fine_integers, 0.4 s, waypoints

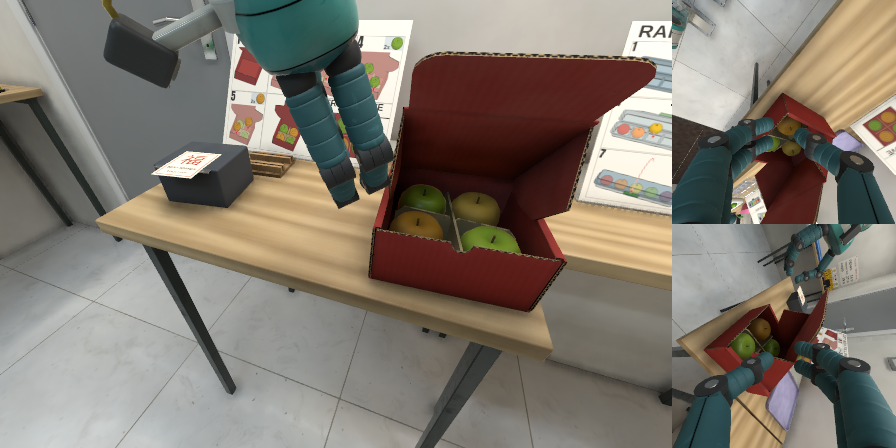R 447 -145 216, 18 88 -44, 31 37 87, 22, tips 0 -20 146, 12 19 147, -12 19 147. L 380 91 179, 36 -17 -92, 77 62 19, 22, tips 0 20 145, 12 -19 147, -12 -19 146. Base. Head 20 37. Camera 189 29 273, 75 27 -61, 34 -94 0
44722,-14479,21556,-5728,-25893,-16548,2226,0,-2035,14551,1151,1934,14691,-1152,1868,14690,37980,9098,17904,12227,24405,125,2214,0,2005,14535,1151,-1920,14713,-1152,-1918,14642,0,0,0,3495,6505

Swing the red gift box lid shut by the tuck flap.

44986,-13808,24058,-8422,-21093,-15857,2241,0,-2098,14537,1151,1945,14698,-1151,1968,14690,37912,9079,17889,12238,24452,157,2204,0,2011,14499,1152,-1909,14718,-1152,-1924,14614,0,6,-1,3492,6481
